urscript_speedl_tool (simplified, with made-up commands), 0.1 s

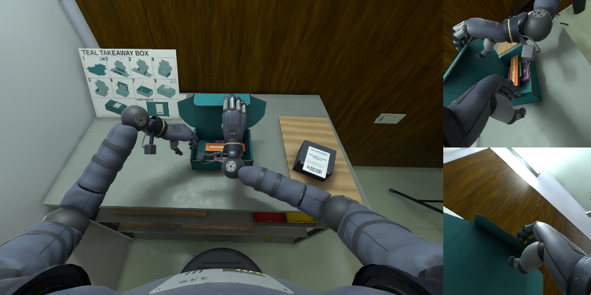R 24 435 497, 1 20 98, 0 -98 20, 39, tips 15 23 124, 21 77 124, 4 76 124, -13 72 122, -28 73 109. L -131 549 385, 2 100 2, -94 3 -34, 28, tips 15 -25 125, 21 -68 125, 3 -68 125, -12 -69 121, -27 -71 110. Base. Head 0 54. Camera 1438, 0 81 59, 100 0 0

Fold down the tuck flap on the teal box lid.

right: speedl(in_tool([0.001, 0.020, -0.025, 0.17, -0.01, -0.01]), a=5)
right: rq_move(153)
right: set_thumb([0.000, 0.000, 0.000])
right: set_index([-0.001, -0.044, 0.007])
right: set_middle([0.001, -0.031, 0.009])
right: set_ring([0.009, 0.011, 0.000])
right: set_little([0.000, 0.000, 0.000])
left: speedl(in_tool([0.000, 0.000, 0.000, 0.00, 0.00, 0.00]), a=5)
left: rq_move(166)
left: set_thumb([0.000, 0.000, 0.000])
left: set_index([0.000, 0.000, 0.000])
left: set_middle([0.000, 0.000, 0.000])
left: set_ring([0.000, 0.000, 0.000])
left: set_little([0.000, 0.000, 0.000])
set_base([0.000, 0.000, 0.00])
set_head([0.00, 0.00])
